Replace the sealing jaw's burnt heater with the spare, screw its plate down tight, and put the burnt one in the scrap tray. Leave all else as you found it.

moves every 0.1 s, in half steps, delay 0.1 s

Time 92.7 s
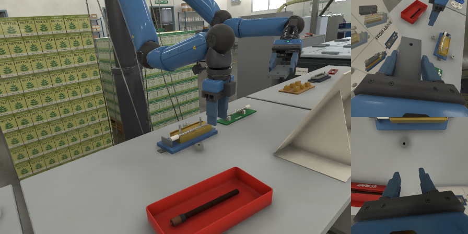C521 R525571419499600510570494572046e472525472 L587546461455559433417500556058e551501550

R554512607521558488500
R554512604522558489500
R554514604523558493500
R552514605525558495500
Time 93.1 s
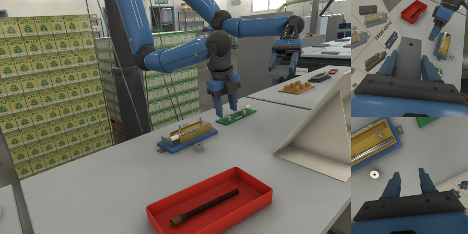C521 R537574442515597521592478534046e467528481 L587546461455559433417500556058e551501550

R554512604527556495500
R554512604529556494500
R552514605531554497500
R552512605533554498500
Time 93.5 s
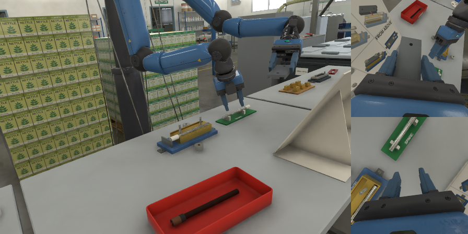C521 R548577465529591530596474488046e462529488 L587546461455559433417500556058e551501550

R553512602534552500500
R553512602535550502500
R551512601537550503500
R549512598537546503500
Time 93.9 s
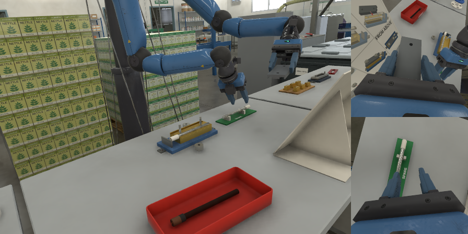C521 R560580487541583538583483447046e460530491 L587546461455559433417500556058e551501550

R538508576530536501500
R527504550521524500500
R514502525
R505500506504504499500
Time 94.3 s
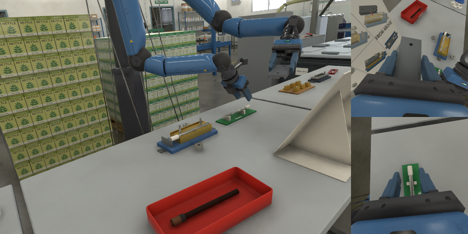C521 R568582504550575543565499424046e460530493 L587546461455559433417500556058e551501550

hold
hold
R509506508500500500486
R519516516
